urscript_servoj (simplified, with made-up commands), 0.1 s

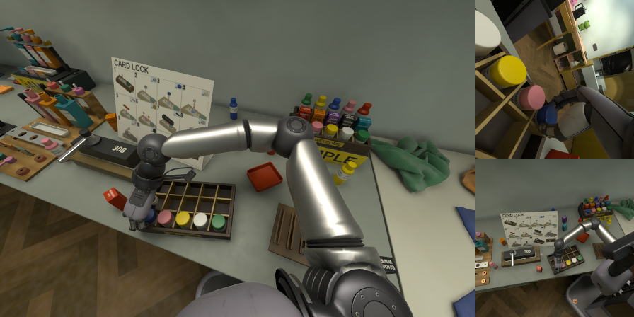R joints 100 11 86 99 -49 -59 -80, 322 185 58, 13 26 -96, -88 47 0, 29, tips 13 17 105, 20 59 105, 6 58 105, -8 37 47. Torso joints 626. Base. Head -13 52. Camera 124 -17 492, 60 -14 -78, -22 -98 0
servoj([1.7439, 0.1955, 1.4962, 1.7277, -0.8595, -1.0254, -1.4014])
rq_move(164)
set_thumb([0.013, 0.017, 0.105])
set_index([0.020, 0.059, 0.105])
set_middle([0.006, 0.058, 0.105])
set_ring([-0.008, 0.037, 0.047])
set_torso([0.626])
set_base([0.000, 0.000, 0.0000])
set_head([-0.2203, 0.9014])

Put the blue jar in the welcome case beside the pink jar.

rq_move(161)
set_thumb([0.013, 0.016, 0.105])
set_index([0.020, 0.061, 0.105])
set_middle([0.006, 0.059, 0.105])
set_ring([-0.008, 0.036, 0.047])
set_base([0.000, 0.000, 0.0001])
